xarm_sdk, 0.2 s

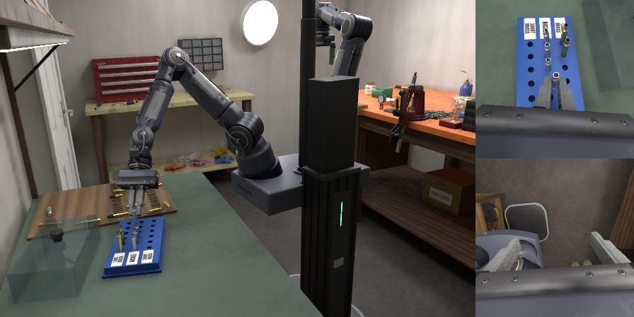R 302 -347 408, 0 0 -100, 0 -100 0, 110. L -75 643 81, -57 33 -75, 50 87 0, 10. Base. Camera -1065 839 547, 84 -45 -31, -48 -87 -4
right.set_servo_cartesian([302.0, -346.8, 407.9, 180.0, 0.1, 0.0])
right.set_gripper_position(850)
left.set_servo_cartesian([-75.1, 643.3, 81.4, 179.9, -41.5, 150.0])
left.set_gripper_position(78)
base.move(0.0, 0.0, 0.0)

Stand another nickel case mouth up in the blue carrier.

right.set_servo_cartesian([302.3, -346.5, 407.8, 180.0, 0.1, 0.0])
left.set_servo_cartesian([-85.9, 639.6, 71.7, 180.0, -43.8, 148.7])
left.set_gripper_position(0)
